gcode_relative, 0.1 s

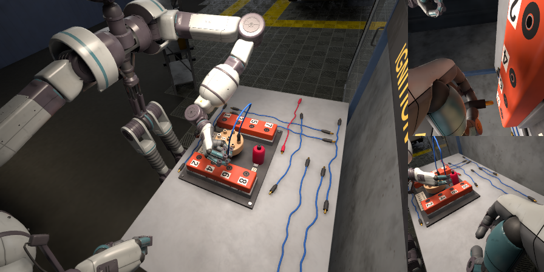R 464 -570 247, -49 34 -80, 74 64 -18, 6, tips 24 39 133, 26 77 135, 8 54 93. L 568 -132 146, 91 7 -40, -17 96 -21, 0, tips 22 -45 131, 27 -72 135, 9 -56 79. Base. Camera 800 -596 807, -43 57 -70, 87 48 -14

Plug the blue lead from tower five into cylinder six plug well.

T1 G91 G1 X0.0 Y0.0 Z0.0 A0.0 B0.0 C0.0 S5.8
T2 G91 G1 X0.4 Y-0.3 Z-5.6 A-0.7 B0.0 C0.1 S0.1
